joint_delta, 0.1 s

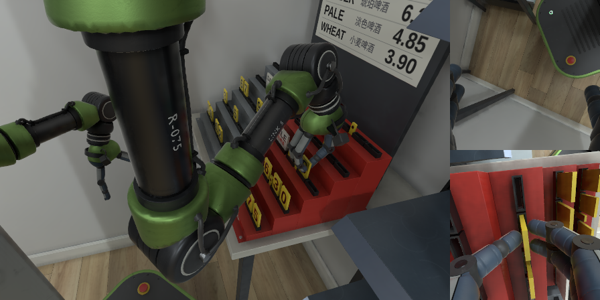R joints 9 -7 129 -18 -93 -153, 414 -300 153, -9 6 -99, -74 66 10, 7, tips 0 -12 145, 12 12 147, -12 12 146. L joints 3 -29 114 2 -110 -40, 240 164 -28, 14 -44 -89, -83 43 -35, 126, tips 0 75 145, 12 -74 147, -12 -74 147. Torso joints 669. Base. Camera -69 -391 549, 65 43 -62, 55 -83 1

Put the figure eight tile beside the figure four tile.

R500500500500500500504t500497500i500502500m500502500 L500500500500500501500 B500500500
